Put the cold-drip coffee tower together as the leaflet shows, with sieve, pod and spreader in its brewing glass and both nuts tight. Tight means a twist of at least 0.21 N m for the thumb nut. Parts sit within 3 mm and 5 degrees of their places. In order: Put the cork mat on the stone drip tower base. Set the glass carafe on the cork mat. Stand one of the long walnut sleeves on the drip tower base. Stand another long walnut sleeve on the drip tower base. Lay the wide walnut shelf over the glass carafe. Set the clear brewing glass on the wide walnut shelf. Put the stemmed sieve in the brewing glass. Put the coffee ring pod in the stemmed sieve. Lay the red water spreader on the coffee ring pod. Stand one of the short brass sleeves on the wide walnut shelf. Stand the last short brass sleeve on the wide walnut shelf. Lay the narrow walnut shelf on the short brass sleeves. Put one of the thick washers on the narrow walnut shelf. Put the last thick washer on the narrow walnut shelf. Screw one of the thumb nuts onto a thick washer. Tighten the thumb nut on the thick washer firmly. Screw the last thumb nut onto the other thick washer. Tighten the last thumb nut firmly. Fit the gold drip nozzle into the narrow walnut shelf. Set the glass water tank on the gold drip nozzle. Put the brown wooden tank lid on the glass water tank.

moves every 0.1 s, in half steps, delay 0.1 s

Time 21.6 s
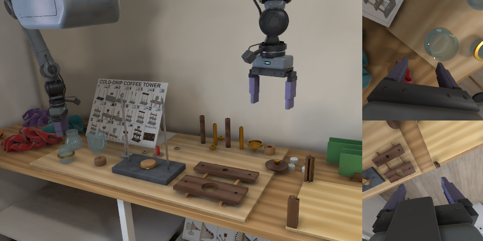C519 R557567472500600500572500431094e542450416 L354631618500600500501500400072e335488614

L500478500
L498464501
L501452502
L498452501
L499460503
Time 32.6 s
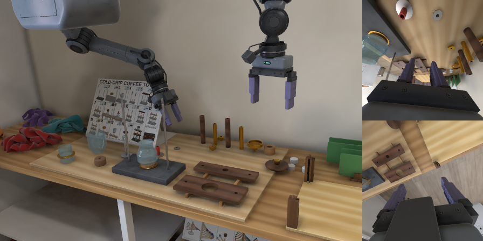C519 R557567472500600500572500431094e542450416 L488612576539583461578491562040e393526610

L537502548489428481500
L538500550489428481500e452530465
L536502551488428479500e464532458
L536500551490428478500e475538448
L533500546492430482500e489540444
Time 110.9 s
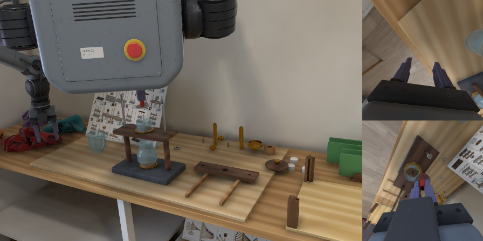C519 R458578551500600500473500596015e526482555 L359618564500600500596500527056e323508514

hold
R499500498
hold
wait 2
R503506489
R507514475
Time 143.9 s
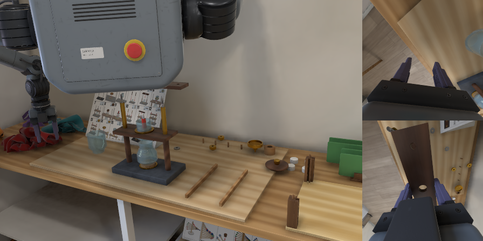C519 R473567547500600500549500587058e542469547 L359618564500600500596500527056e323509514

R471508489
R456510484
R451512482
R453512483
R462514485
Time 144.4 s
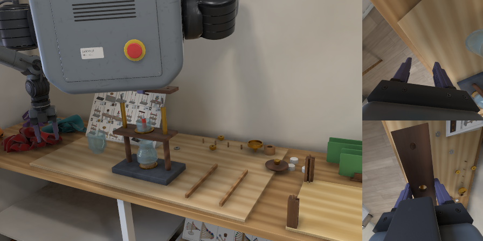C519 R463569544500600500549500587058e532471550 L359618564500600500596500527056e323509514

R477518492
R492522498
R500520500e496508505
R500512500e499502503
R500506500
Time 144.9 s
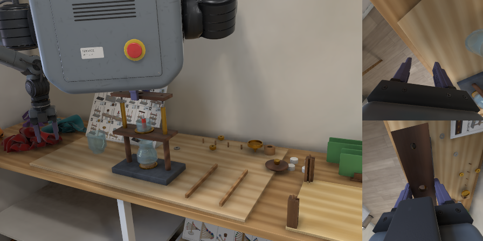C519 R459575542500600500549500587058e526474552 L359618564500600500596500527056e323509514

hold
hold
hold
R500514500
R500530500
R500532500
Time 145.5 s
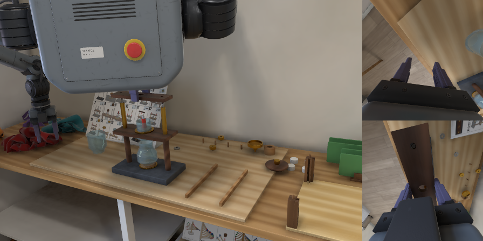C519 R459576542500600500549500587058e525476553 L359618564500600500596500527056e323508514

R501524502
R500512500
hold
hold
hold
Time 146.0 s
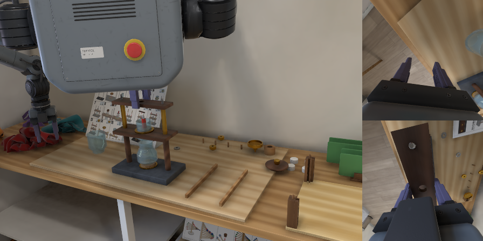C519 R459582542500600500549500587058e524479554 L359618564500600500596500527056e323508514

R500500500500500500514
hold
hold
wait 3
R501490502
R501476502
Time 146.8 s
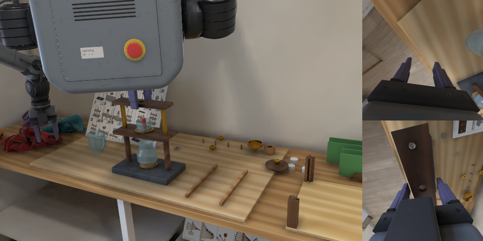C519 R459582542500600500549500587072e524479554 L359618564500600500596500527056e323508514

R502462503e510472490
R506452510e520464486
R513456527e527470487
R522476543e533486493
R532500560498500501474e537502497
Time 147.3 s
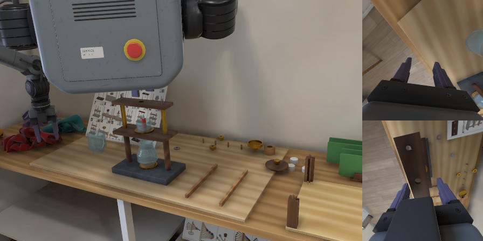C519 R461571546500600500549500587072e528472551 L360618564500600500596500527056e323509514

R539516577e538510499
R545528587
R547540590
R547554590
R545562587
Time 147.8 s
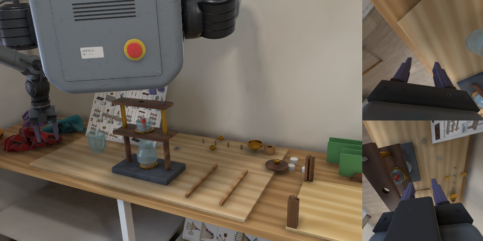C519 R473578569500600499549501587046e538476551 L359618564500600500596500527056e323508514

R538574575e500540512
R533588562e492548514
R524600546e488560516
R515608530503502501500e486568515
R508612523e477574513
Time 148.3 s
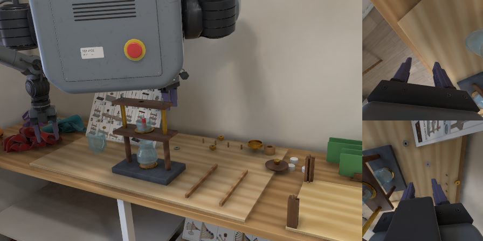C519 R483602586500600499549501587046e537490555 L360618564500600500596500527056e323508514

R507614517
R506610515e484590505
R505602513e484590500
R503584510e480568498
R500558507e485544495
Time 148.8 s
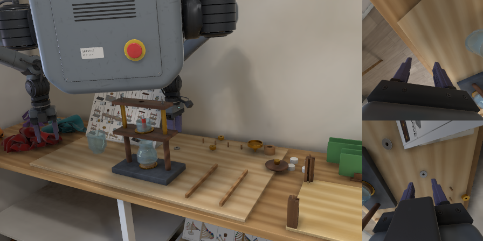C519 R485631590500600499550501587046e532513557 L360618564500600500596500527056e323509514

R500532504e495530496
R499512503
hold
R500500500
hold
R499506498
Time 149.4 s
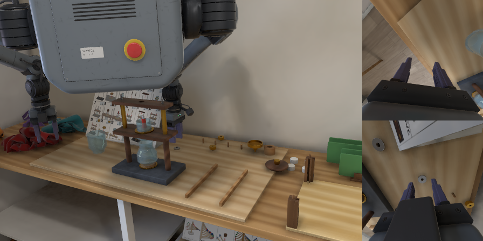C519 R485638591499600500550500587046e530520556 L359618564500600500596500527056e323508514

R499516498
R501528497
R501536497
R501534497e494532494
R501526497e500530493 Le500494500
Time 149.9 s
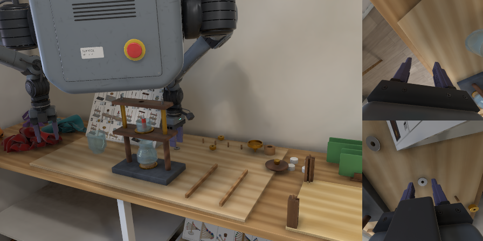C519 R485642591499600500550501587046e529524555 L359618564500600500596500527056e323508514

R502514499e501520495
R501504502
hold
hold
R498500501500498500460
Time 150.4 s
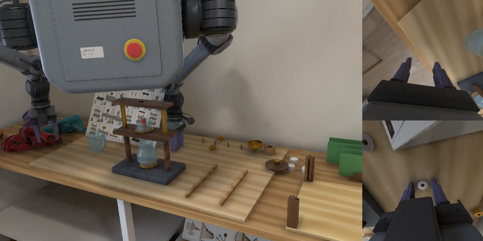C519 R486647591499600500550501587046e529528554 L360618564500600500596500527056e323508514

R498500501500500500460
R500502500500500500460
hold
R500500500
R498498501500500500466
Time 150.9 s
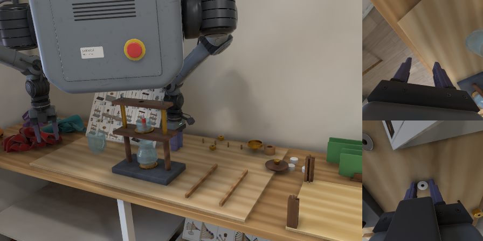C519 R486647591499600500550501587028e528528554 L359618564500600500596500527056e323508514

hold
R500500500
hold
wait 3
R500484500
R499464498
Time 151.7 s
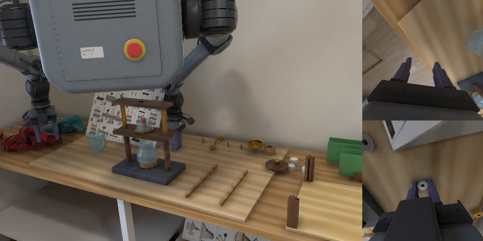C519 R486647591499600500550501587027e528528554 L359618564500600500596500527056e323508514

R500438493500498500500
R501418481500494500500
R496406465500488500500e536428507
R494402453499484498500
R492402447497482499500
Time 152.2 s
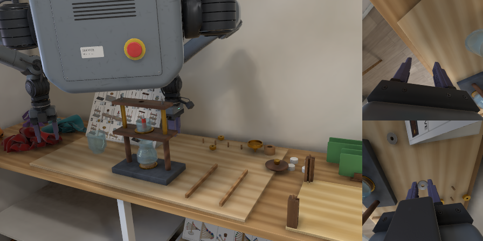C519 R485626585499600501544500590027e537515556 L360618564500600500596500527056e323508514

R496402445497482499500
R496400445500482500500
R493400444498484501500e524432489
R492402442497482499500e518430487
R494404441497482499500e514436485
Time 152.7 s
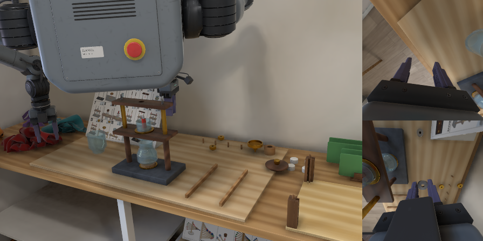C519 R483601572499600501530500595027e546497554 L359618564500600500596500527056e323508514

R492404438497482499500
R492408433499482498500
R491416424499482498500e501428478
R491428415497482499500e495422475
R490446411497482499500e489444481
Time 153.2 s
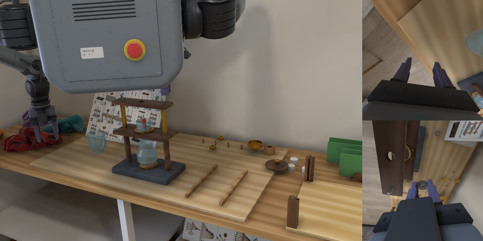C519 R481575554499600501513499599027e549479549 L359618564500600500596500527056e323508514

R490462414497484499500e487466489
R491478432497488499500e488480495
R492488454498492501500
R495496475
hold
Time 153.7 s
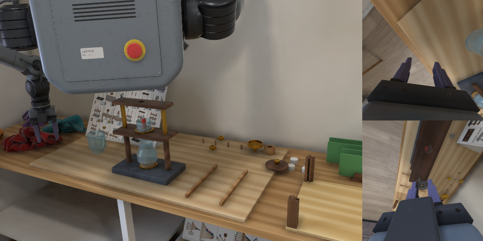C519 R478566533499600500499500600027e546469545 L359618564500600500596500527056e323508514

hold
hold
R500512493
R502524487499500498500
R502532487
R501532495
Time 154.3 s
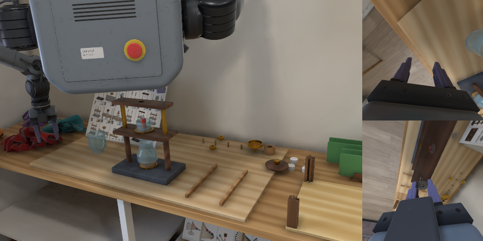C519 R479568532500600499499501600027e545471547 L360618564500600500596500527056e323508514

R501524497
R500514500
hold
hold
hold
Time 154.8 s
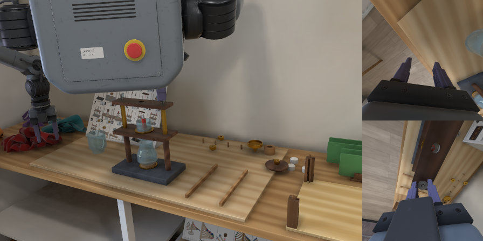C519 R479574531500600499499501600027e543474549 L359618564500600500596500527056e323508514

R502510499
R502518499
R500520500
R500516500
R500508500
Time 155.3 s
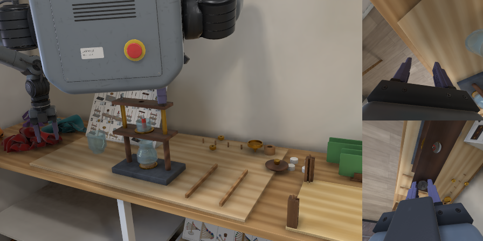C519 R479577531500600499499501600027e543477550 L359618564500600500596500527056e323508514

hold
R500502500
hold
hold
R499502503
R499502505
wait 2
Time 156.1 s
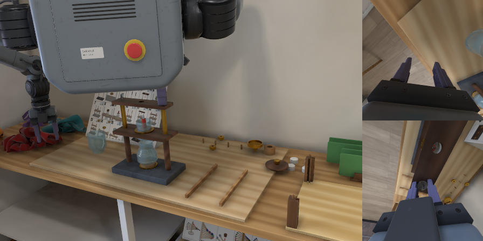C519 R479578531500600499499501600027e543477550 L360618564500600500596500527056e323508514

R499502503
R500502500
hold
hold
R500502500500500500510
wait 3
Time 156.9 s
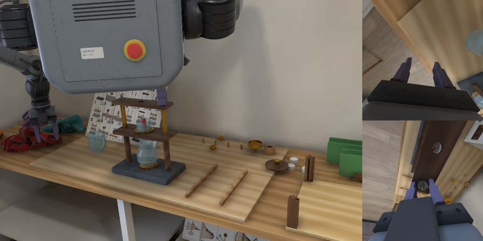C519 R479578531500600499499501600036e543477550 L359618564500600500596500527056e323508514

R500492500 L508502502500500500490
R500476500e501478490 L525506507500502500500
R505464509500504500500e514470485 L549510513502504499500
R515462522500510500500e530474480 L575516519502506499500
R526474533500516500500 L595520524500508500500
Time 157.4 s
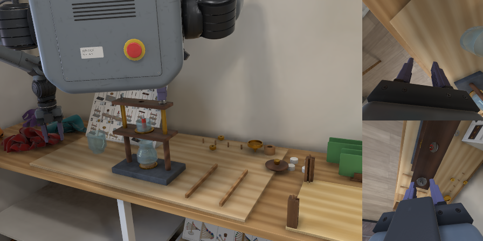C519 R479572532500600499502501600037e544474548 L367619566500600500597500525046e325508518

R536496546500522500500 L607524529500508500500
R541522559500530500510 L611524528500508500500
R550544571500538500500 L611524528500510500500
R557556575502544499500 L611524528500510500500e587520570
R558562577502544499500 L611524528500508500500
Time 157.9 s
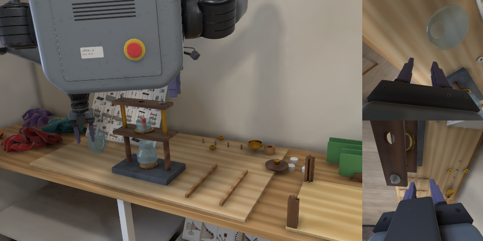C519 R491577548500600499529501596045e557477545 L397626573500600500599500516046e343514538

R557566578502544499500e532542495 L612522530500508500500
R556566576503546501500e529540495 L611522528500510500500
R556566576503546501500e521542497 L611524528502510499500
R556568576500544500500e516546500 L611524528502510499500
R554570577500544500500e506542503 L606524527500508500500
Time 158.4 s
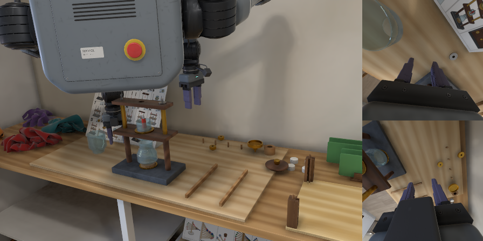C519 R507595569500600499567500574047e566489543 L428633581500600500600500508046e370521552

R555570575503544501500 L599520528500508500500
R554570573503546501500 L581518520500508500500
R551572572502546499500 L556512514
R547574574502544499500 L530508508503502501500
R547574574503544501500 L512502505
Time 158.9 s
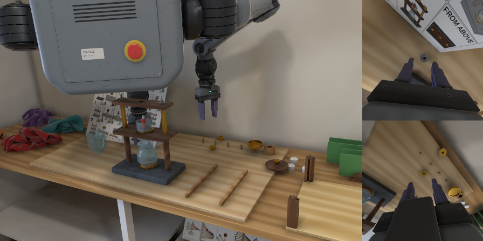C519 R522615589500600499592500540047e566503545 L450637586500600500600500501046e395528556

R547572570503544501500
R543568563503540501500e460554518
R534556552502532499500
R522538538502522499500
R511522524503514501500
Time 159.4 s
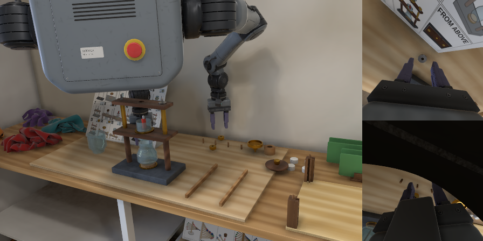C519 R534631604500600500600500507047e556518549 L451637587500600501600500501046e397528556

R503508510
hold
R498500501500500500500
hold
hold
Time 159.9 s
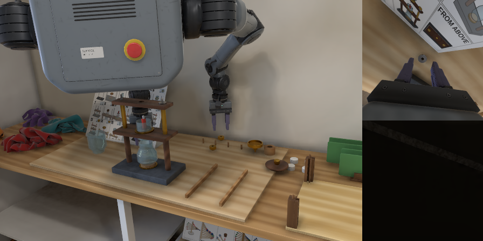C519 R536634607500600500600500500047e554521549 L451637586500600501600500501046e397528556

L500510500
L498522501
L499534498
L499540498499500498500
L500532500
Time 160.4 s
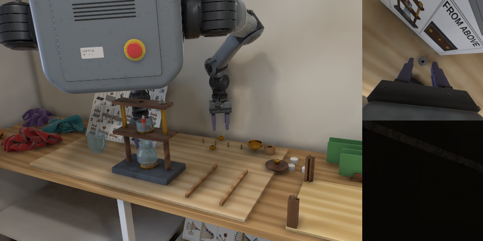C519 R536634607500600500600500500047e554521550 L450642587500600500600500501046e399530555

L500520500
hold
L500502500
L500502500500500500460
L500502500500500500460
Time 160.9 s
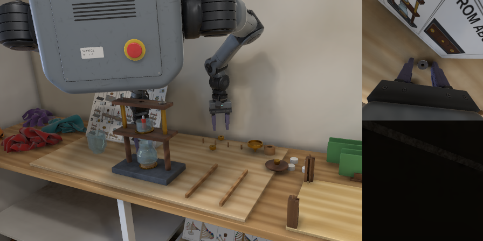C519 R536634607500600500600500500047e554521550 L450647587500600500600500501046e400534554

L500500500500500500460
L500500500500500500460
L500500500500500500473
hold
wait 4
L500484500
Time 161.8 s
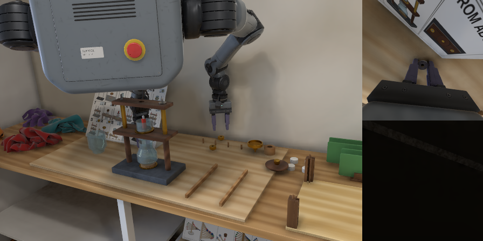C519 R536634607500600500600500500047e554521550 L451647586500600500600500501026e401534554

L499462498
L498434497
L498412492
L496396486
L494388478e460430511
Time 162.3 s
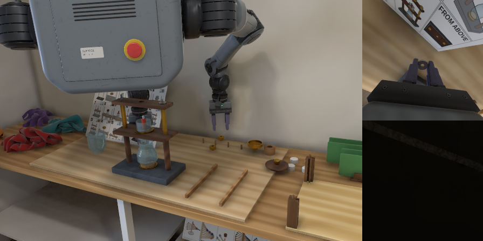C519 R536634607500600500600500500047e554521550 L450633585501600501600499501026e394526556

L492386474e463428508
L492386474e464432502
L495386475e475416501
L495386475e491392496
L494388469e493380488
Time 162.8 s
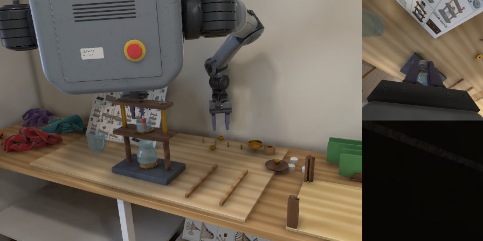C519 R536634607500600500600500500047e554521550 L449602579501600501600499501026e384505557

L490394459e482398480
L486400443e473414474
L483410431e470418469
L483430422e469436470
L482448420
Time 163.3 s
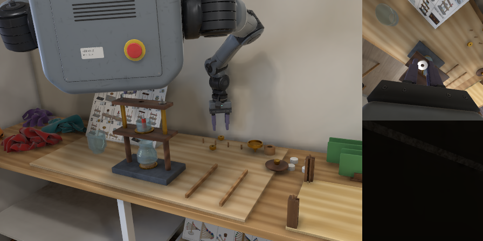C519 R536634607500600500600500500047e554521550 L445574566501600501600499501026e377478552

L484468436
L490482455
L496494477
hold
hold
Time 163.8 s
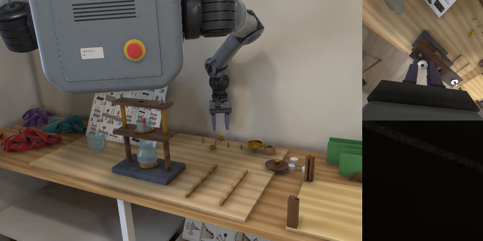C519 R535634607500600500600500500047e554521550 L442565552501600501600499501026e372472547

hold
L492512507498500501500
L487524514
L491530512
L494530506
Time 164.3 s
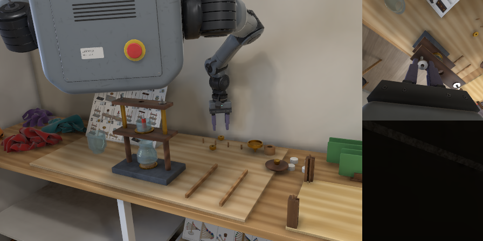C519 R536634607500600500600500500047e554521550 L440568553500600499600500501026e371474548

L498524501
L500516500
hold
hold
hold
